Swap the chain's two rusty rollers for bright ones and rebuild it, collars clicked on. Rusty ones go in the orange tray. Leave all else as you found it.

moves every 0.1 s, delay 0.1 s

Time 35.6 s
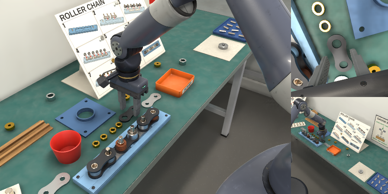C537 R488643423500600500419500559044e531523384

R522464479
R528474472
R530492470
R523508477
R512517489
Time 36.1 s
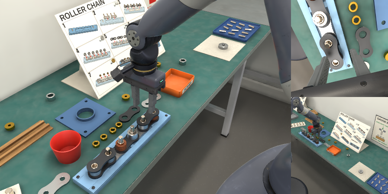C537 R500635410499600500419499559044e541511374

R504516497
R501508500
hold
hold
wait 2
R501500499500501500475
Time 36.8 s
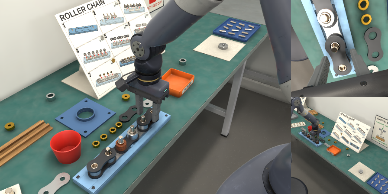C537 R501639409500600500419500559044e539513376

hold
hold
R501499500
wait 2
R501498500
R501495500
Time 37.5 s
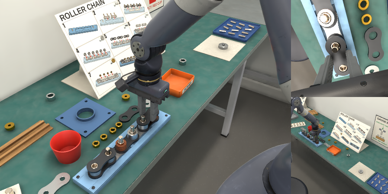C537 R501639409500600500420500560028e539513375

R501491500
R501485500
R503480501
R512480510
R523483520
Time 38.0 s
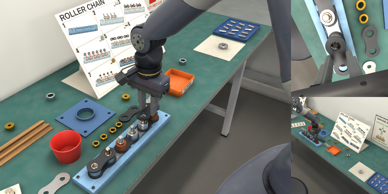C537 R502632410500600500420500560028e544509373

R533493528
R538504532
R538515533
R534522530
R524532520
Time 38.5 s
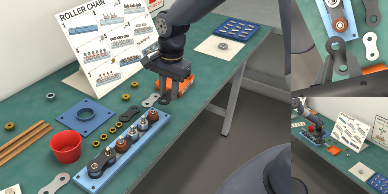C537 R521634426500600499420500560028e551511383

R513539510
R505533504
R502520501
R501509499
hold
